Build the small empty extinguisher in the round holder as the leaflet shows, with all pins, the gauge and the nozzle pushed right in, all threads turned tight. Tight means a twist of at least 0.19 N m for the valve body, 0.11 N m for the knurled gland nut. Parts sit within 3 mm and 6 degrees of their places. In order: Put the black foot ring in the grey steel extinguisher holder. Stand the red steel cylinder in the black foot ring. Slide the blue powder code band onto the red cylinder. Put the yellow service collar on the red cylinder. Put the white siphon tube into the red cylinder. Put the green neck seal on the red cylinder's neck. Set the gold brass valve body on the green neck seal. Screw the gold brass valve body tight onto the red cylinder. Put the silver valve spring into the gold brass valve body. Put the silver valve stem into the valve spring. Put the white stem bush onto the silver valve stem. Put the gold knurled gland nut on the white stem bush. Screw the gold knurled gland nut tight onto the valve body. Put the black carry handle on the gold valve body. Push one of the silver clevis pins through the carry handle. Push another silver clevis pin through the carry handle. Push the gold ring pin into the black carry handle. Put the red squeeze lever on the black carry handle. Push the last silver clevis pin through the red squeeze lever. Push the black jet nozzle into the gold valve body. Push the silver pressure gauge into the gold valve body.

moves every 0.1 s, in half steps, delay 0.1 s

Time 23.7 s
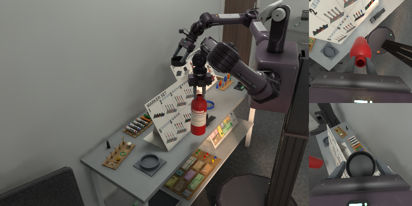C533 R521683646441576472459502591091e635632670 L543693547500600499600500507031e553607471

B510553554
B509548549
B508538539
B505524525
B502509510
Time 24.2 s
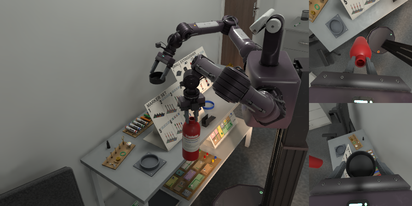C533 R488682590448577463442500581091e596632641 L529694498501600500596499526031e555607430

hold
hold
hold
hold
hold
